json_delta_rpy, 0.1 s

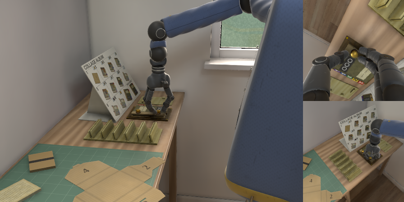R 709 -438 50, 1 -1 -100, 64 77 0, 27, tips 0 -25 177, 15 25 178, -15 25 178. Base. Camera -86 861 654, 51 -79 -35, -85 -53 -2

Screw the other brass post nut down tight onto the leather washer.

{"arm": {"position": {"x": 0.7, "y": -0.2, "z": -0.3}, "rotation": {"roll": -0.4, "pitch": 0.2, "yaw": 10.7}}}
